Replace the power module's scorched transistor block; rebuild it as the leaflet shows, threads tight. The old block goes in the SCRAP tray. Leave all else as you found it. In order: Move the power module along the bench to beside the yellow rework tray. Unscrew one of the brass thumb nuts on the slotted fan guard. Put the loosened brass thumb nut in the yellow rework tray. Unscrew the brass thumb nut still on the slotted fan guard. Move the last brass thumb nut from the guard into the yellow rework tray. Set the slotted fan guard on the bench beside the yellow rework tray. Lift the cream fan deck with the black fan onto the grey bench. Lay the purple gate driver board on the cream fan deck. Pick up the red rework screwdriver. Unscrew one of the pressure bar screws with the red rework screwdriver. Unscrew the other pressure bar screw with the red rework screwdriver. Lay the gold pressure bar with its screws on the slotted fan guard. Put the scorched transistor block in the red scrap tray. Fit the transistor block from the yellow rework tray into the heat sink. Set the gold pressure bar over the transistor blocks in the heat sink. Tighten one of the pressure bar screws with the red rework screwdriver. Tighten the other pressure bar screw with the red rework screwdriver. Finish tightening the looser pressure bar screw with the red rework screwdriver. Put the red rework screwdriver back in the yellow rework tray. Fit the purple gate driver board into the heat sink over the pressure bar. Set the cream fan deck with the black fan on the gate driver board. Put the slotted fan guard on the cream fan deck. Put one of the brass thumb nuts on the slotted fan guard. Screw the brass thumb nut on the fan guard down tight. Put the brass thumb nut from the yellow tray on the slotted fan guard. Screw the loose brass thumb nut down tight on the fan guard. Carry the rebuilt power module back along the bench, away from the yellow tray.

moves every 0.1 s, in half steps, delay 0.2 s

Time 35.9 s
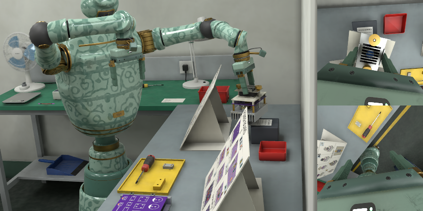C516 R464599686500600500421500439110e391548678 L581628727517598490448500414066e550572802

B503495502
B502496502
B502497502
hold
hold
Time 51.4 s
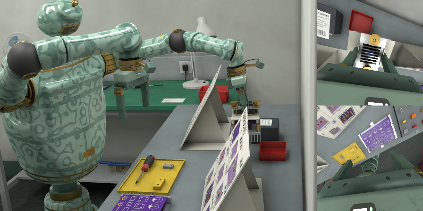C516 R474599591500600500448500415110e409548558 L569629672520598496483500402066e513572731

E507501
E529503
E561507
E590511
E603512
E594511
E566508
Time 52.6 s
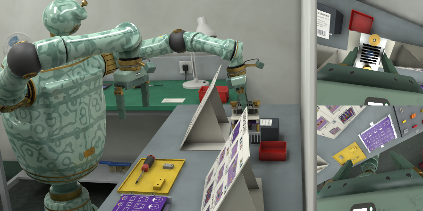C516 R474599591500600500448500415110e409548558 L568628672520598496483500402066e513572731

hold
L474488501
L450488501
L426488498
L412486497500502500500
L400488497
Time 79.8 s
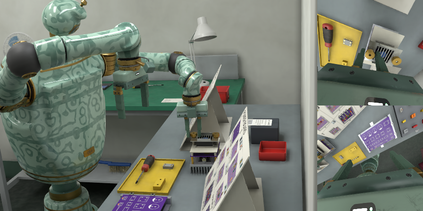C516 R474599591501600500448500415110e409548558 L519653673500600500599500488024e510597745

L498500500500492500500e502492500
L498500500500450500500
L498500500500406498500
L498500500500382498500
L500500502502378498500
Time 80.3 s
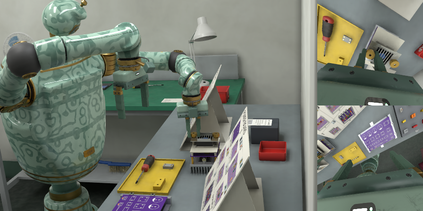C516 R474599591501600500448500415110e409548558 L519653673500600500599500512023e510596745

L500500502502378498500
L500500502502378498500
L498500500502378498500
L498500500502376498500
L498500500502378498500
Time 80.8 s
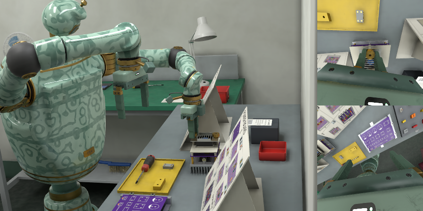C516 R474599591501600500448500415110e409548558 L519653673499600499534501594023e510592745

L498500502504378498500e504476494
L498500502504378498500
L498500500502378500500
L498500500502378500500
L498500500502376500500
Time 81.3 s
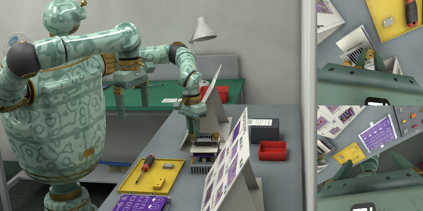C516 R474599591501600500448500415110e409548558 L519653673500600499431501572023e511587745

L498500500502378500500
L498500500502378500500
L498500500502376500500
L498500500502376498500
L498500500502378498500e502476492
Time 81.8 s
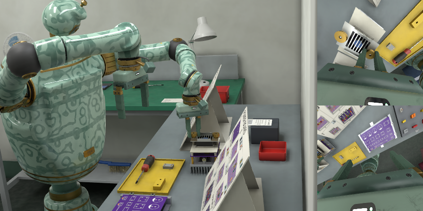C516 R474599591501600500448500415110e409548558 L519653673500600499405500470023e511583744

L498500500502378498500
L498500500502378498500
L498500500502378498500
L498500500502378498500
L498500500502376498500
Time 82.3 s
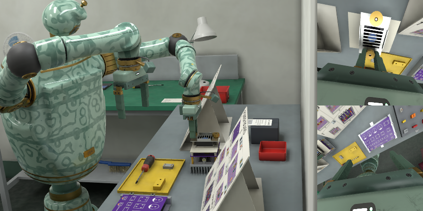C516 R474599591501600500448500415110e409549558 L519653673500600500484500401023e511578743

L498500500502378498500
L498500500502386498500
L498500500502428500500
L498500500502470500500
hold
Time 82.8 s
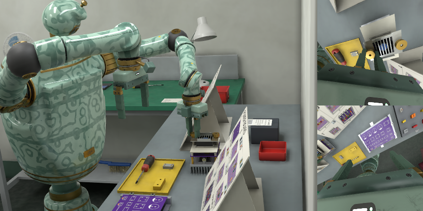C516 R474599591501600500448500415110e409549558 L519653673500600500578500437023e511573741

hold
L498500500500502500512
hold
hold
hold
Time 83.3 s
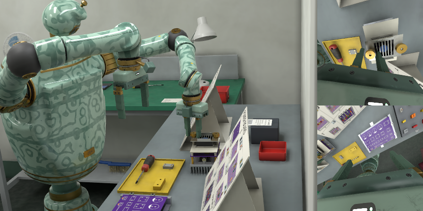C516 R474599591501600500448500415110e409549558 L519653673500600499581500442035e511573741

L500498502500508500500
L500498502500548500500
L500498500500592502500
L500500500500616502500
L500500500500620500500e500514506
L500498500498620500500
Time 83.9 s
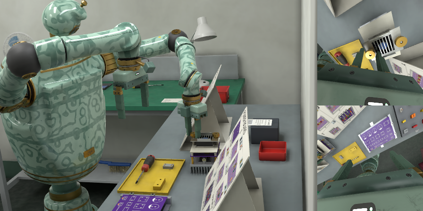C516 R474599591501600500448500415110e409549558 L519653673500600500558500418035e511574741

L498498500500622502500
L498500500500620502500
L500500500500620502500
L500500502498620500500
L500500502498620500500
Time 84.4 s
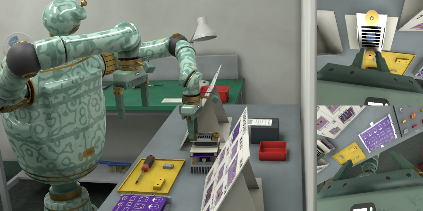C516 R474599591501600500448500415110e409548558 L519653673500600500454500411035e511579743

L498498500500620500500
L500498500500622502500
L498500500500622502500e500512500
L500500500500620502500
L500500500500620500500
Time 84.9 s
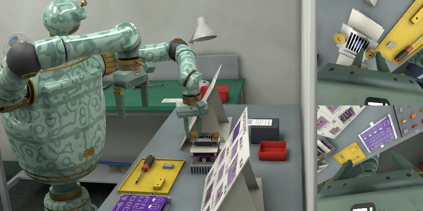C516 R474599591501600500448500415110e409548558 L519652673500600500400500500035e511584744

L500498500498620500500
L498500500498620502500
L498500500500620502500
L500500500500620500500
L500498500498620500500
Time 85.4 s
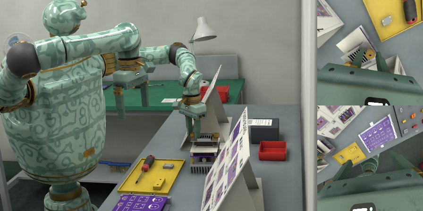C516 R474599591501600500448500415110e409548558 L519653673500600500453500589035e511588745

L498498502498620502500e498508502
L498500502500620502500
L500500500500620500500
L500500500498612500500
L500498500498574502500
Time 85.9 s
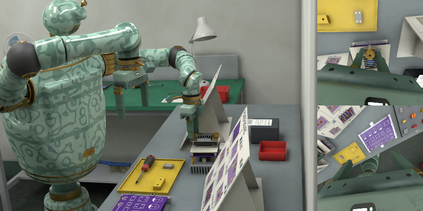C516 R474599591501600500448500415110e409548558 L519653673500600500557500582035e510592745

L498498500500528502465
L498500500500504500500
hold
hold
L500500500500492500500
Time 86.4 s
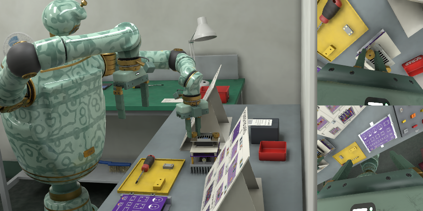C516 R474599591501600500448500415110e409548558 L519653673500600500591500541025e510594745

L500500500500452498500
L500500500502408498500
L500500500502384498500
L500500500502380498500
L500500500502380498500
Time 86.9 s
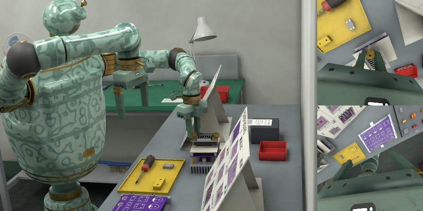C516 R474599591501600500448500415110e409548558 L519653673500600500573500568024e510593745

L500500500502380498500
L500500502502382498500
L500500502502382498500
L500500502502380498500e504474492
L500500500502380500500
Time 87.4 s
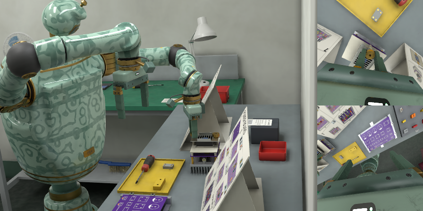C516 R474599591501600500448500415110e409548558 L519653673500600499474501596024e511589745

L500500500502380500500
L500500502502380500500
L498500502502380500500
L498500502502380498500
L498500502502380498500
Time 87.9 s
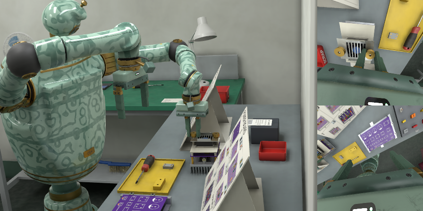C516 R474599591501600500448500415110e409549558 L519652673500600500402500522024e511584744

L498500500502380498500
L498500500502380498500
L498500500502380498500
L498498502502382498500
L498498502500382498500
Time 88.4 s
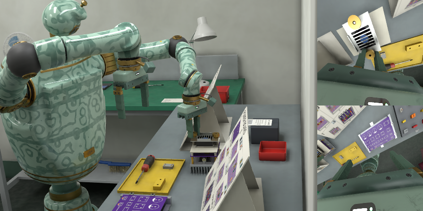C516 R474599591501600500448500415110e409549558 L519652673500600500435500424024e511580743

L500498500500380498500
L498498500500380500500e499474490
L500498500500380500500
L500498500502388498500
L498492500500428498500
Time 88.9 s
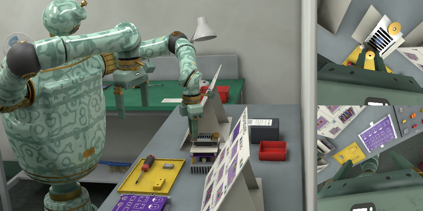C516 R474599591501600500448500415110e409548558 L519652673500600500537500407024e511575742

L498484500500472500500
L498480500
L500482500
L500488500
hold
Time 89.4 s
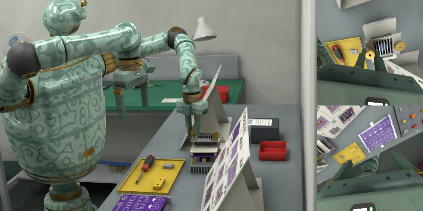C516 R474599591501600500448500415110e409548558 L519650673500600500579500439024e511571741

hold
hold
L496476498500506500500
L490454495500516500500
L475460485500550500500
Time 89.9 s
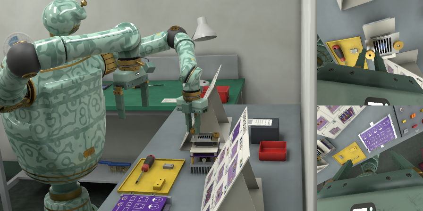C516 R474599591501600500448500415110e409548558 L519648673500600500579500439024e511570741

L461484478500584500500
L450498473500602502500
L450500471498606502500
L448500471500608502500
L448498471500606502500
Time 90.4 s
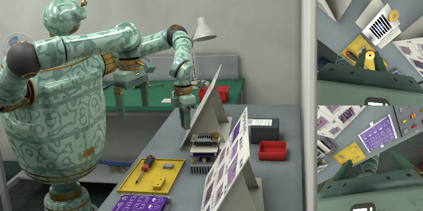C516 R474599591501600500448500415110e409548558 L511642668500600500528500404024e511569739

L448498471500606502500
L448502471498608502500
L450518473498608502500
L452540472500602500500
L463574480500576500500
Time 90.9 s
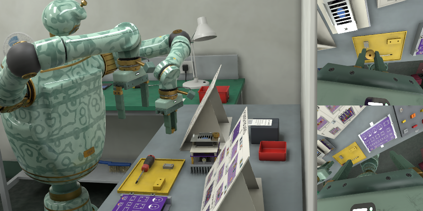C516 R474599591501600500448500415110e409548558 L498643660500600500436500423024e513573731

L475600487500548500500
L488612497498522500500
L496612500
L500594502498500500500
L500570502
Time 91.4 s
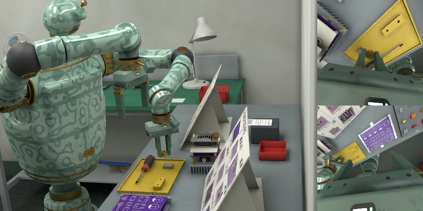C516 R474599591501600500448500415110e409548558 L491666656500600501407500464024e515589722

L500546502
L500530502
L500514502
L500504502500500500516
hold
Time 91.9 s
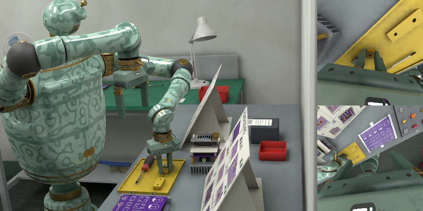C516 R474599591501600500448500415110e409548558 L491680656500600500407500464024e513600721

hold
hold
L500498500
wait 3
L500472500
L500444500
L500422500
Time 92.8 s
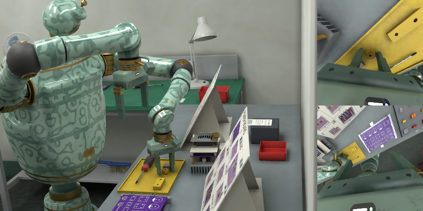C516 R474599591501600500448500415110e409548558 L491680656500600500407500464040e513600721

L500414500
L502410500500502500500
L508410502500508500500
L522414507502522500500
L543422512502538502500
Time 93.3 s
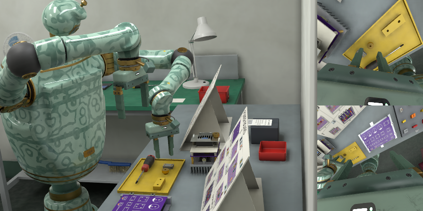C516 R474599591501600500448500415110e409548558 L491661656500600499406500465040e515588723

L571440518500564502500
L597460525500588502500
L614480532500604502500
L618494534500608500500
L618500534500608500500
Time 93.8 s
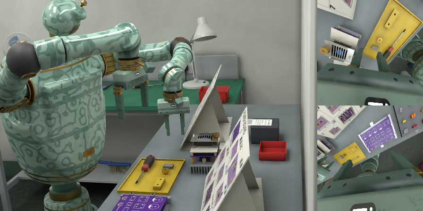C516 R474599591501600500448500415110e409548558 L505644660500600500400500509040e514581732

L616502532500604500500
L596510527500588498500
L569520520500564498500
L537526510500534498500
L512528503
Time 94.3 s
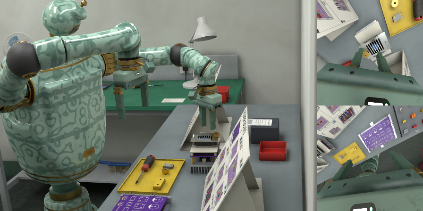C516 R474599591501600500448500415110e409548558 L535643668499600500447500585040e513588737

L500518500
L498506500500500498500
hold
hold
L498510500
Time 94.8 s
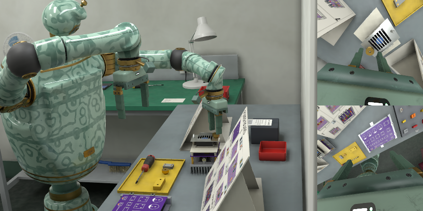C516 R474599591501600500448500415110e409548558 L539648669500600500460500592040e513592737

L498520498
L498524498
L498520500
L498512500
L498504500500500500460
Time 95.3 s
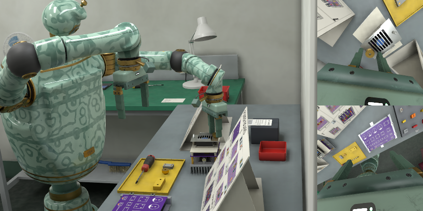C516 R474599591501600500448500415110e409548558 L539652669500600500461500592040e512594737

hold
hold
hold
L500498500500492500500
L500498500500452500500
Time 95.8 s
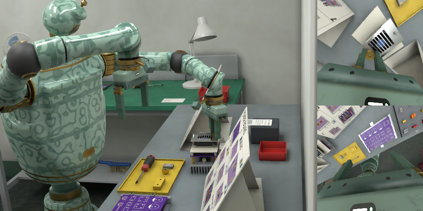C516 R474599591501600500448500415110e409548558 L539653669500600500461500592024e512595736

L500498500500416498500
L500498502500432498500
L498498502
hold
L498498502500500500500
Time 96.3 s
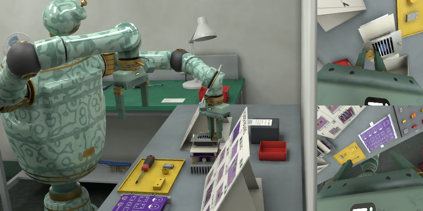C516 R474599591501600500448500415110e409548558 L539653669500600500427500568024e513593736

hold
L498498502500492500500
L498498502500454500500
L498498502500412498500
L498498502502390498500
L498498502502386498500
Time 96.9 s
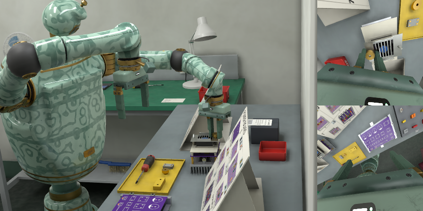C516 R474599591501600500448500415110e409548558 L539653669500600500417500556024e513592736

L498498500502386500500
L496498500500384498500
L496498500500384498500
L496498500500384498500
L496498500502386500500
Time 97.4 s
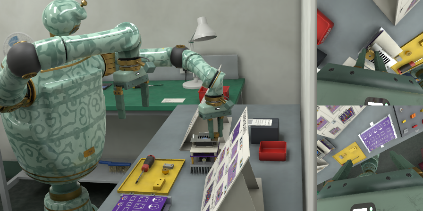C516 R474599591501600500448500415110e409548558 L540653669500600500409500458024e513589736

L496498500502386500500e502476494
L496498500502384500500
L496498498502384498500
L496498498502384498500
L496498498500384500500
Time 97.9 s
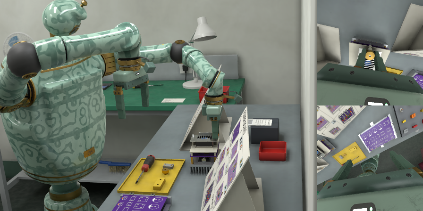C516 R474599591501600500448500415110e409549558 L540653669500600500490500400024e513584735

L496498498500386500500
L496498498500392500500
L498498496500430500500
hold
L498498496500496500500
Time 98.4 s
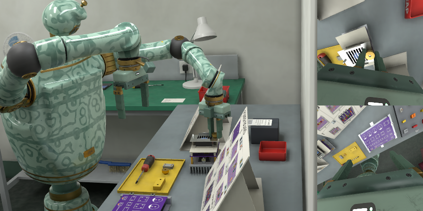C516 R474599592501600500448500415110e409549558 L539653669500600500580500440024e513579734

L498498498
hold
L498498498500502500511
hold
hold
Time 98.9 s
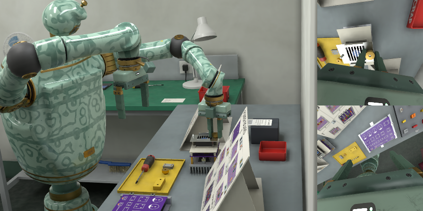C516 R474599591501600500448500415110e409549558 L539653669500600500587500451024e513578734

hold
L500500500500508500500
L500500500500550500500
L498498500500594500500
L498498502498618502500
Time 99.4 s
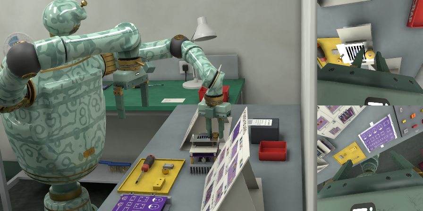C516 R474599591501600500448500415110e409549558 L539653669500600500586500449035e513579734

L498500502498622502500e500516504
L500500500500622502500
L500498500500622500500
L498500500498622502500
L498500500498622502500
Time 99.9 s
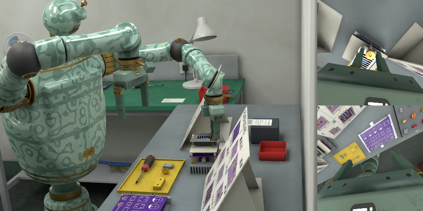C516 R474599591501600500448500415110e409548558 L539653669500600500504500400035e513583735

L500500502500622500500
L500500500500624500500
L498500500500624502500
L500498500500624502500
L500498500498622500500
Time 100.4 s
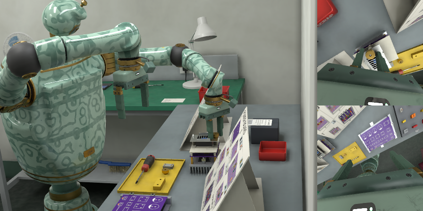C516 R474599591501600500448500415110e409548558 L539653669500600500412500452035e513588736

L498500500498622500500e498512502
L498500500500622502500
L500498500500622502500
L498500500500622502500
L500498500498624500500
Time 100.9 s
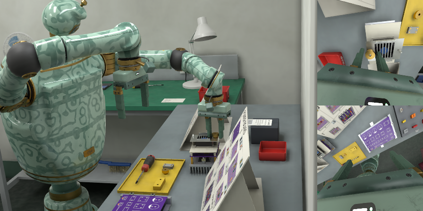C516 R474599591501600500448500415110e409548558 L539653669500600500418500557035e513592736

L498498500498622500500
L498500502498622500500
L500500500500622502500
L500500500500622502500
L500500500500624502500
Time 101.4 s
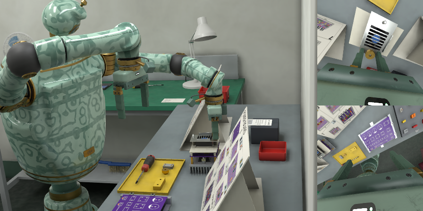C516 R474599591501600500448500415110e409548558 L539653669500600500515500599035e512598737

L500498500498622500500
L498498500498622500500
L498500500498614502500
L500500500500574502500
L500498500500530500465e502496500
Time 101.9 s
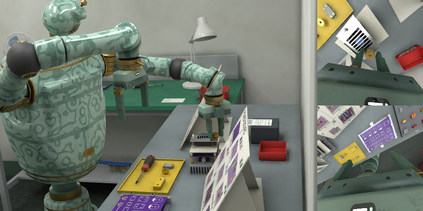C516 R474599591501600500448500415110e409548558 L539653669500600500595500531035e511603736

hold
L498498502
L500498502500498500500
L498498502500490500500
L498498502500452500500
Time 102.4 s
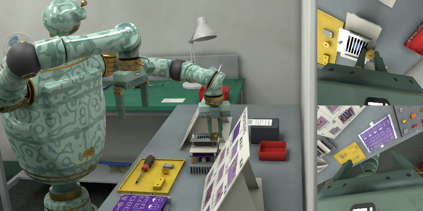C516 R474599591501600500448500415110e409548558 L539653669500600500600500498024e511603736

L498498502500410498500
L498498502502388498500
L498498502502384500500
L498498500500384500500
L500498500500384498500
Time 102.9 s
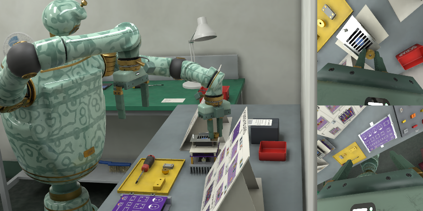C516 R474599591501600500448500415110e409548558 L539653669500600500587500549024e511601736

L500498500502384498500
L500498500502384498500
L500498500502382498500
L500498500502384498500
L500498500504384498500
